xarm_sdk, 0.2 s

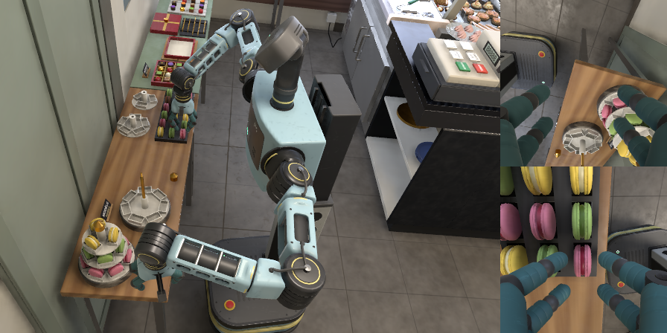R 305 -367 70, 0 -1 -100, -98 18 0, 28, tips 18 -22 131, 19 22 131, -19 22 131, -19 -22 131. L 412 373 241, 2 -20 -98, 99 11 0, 63, tips 19 40 131, 19 -40 131, -19 -40 131, -19 40 131. Base. Camera 378 896 1203, -19 -66 -73, -98 16 11
right.set_servo_cartesian([305.2, -367.4, 70.5, 180.0, -0.3, -100.2])
right.set_gripper_position(212)
right.move_thumb(18.3, -22.5, 130.9)
right.move_index(18.6, 21.7, 130.5)
right.move_middle(-18.6, 21.9, 130.7)
right.move_ring(-18.6, -21.7, 130.7)
left.set_servo_cartesian([411.5, 372.6, 241.1, 179.9, 11.9, 96.5])
left.set_gripper_position(483)
left.move_thumb(18.5, 39.8, 131.0)
left.move_index(18.6, -39.8, 131.5)
left.move_middle(-18.6, -39.8, 131.5)
left.move_ring(-18.6, 39.6, 131.3)
base.move(0.0, 0.0, 0.0)

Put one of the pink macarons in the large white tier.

right.set_servo_cartesian([304.0, -367.2, 70.1, 180.0, -0.3, -100.2])
right.set_gripper_position(211)
right.move_thumb(18.3, -22.5, 130.8)
right.move_middle(-18.6, 21.5, 130.9)
right.move_ring(-18.6, -21.4, 130.8)
left.set_servo_cartesian([411.0, 372.9, 241.2, 179.9, 11.9, 96.5])
left.move_thumb(18.5, 39.7, 131.4)
left.move_index(18.6, -40.2, 131.5)
left.move_middle(-18.6, -40.2, 131.5)
left.move_ring(-18.6, 40.0, 131.4)
